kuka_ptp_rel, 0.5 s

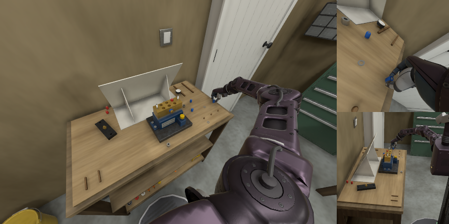R joints 79 79 -106 49 134 -38 -46, 442 -614 38, 0 0 -100, 100 -8 0, 3, tips 13 28 105, 13 51 105, 5 37 60, -8 34 53, -18 33 48. Torso joints 660. Base. Head -32 47. Camera 118 -46 541, 58 -36 -73, -53 -85 0

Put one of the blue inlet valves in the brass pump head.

PTP_REL {A1 5.48, A2 2.66, A3 0.24, A4 4.58, A5 -8.24, A6 -2.59, A7 6.05}
GRIP(0.0)
SET_middle({middle_x 0.1, middle_y 0.3, middle_z -3.1})
SET_ring({ring_x 0.1, ring_y 1.0, ring_z -2.0})
SET_little({little_x -0.4, little_y 0.8, little_z -2.7})
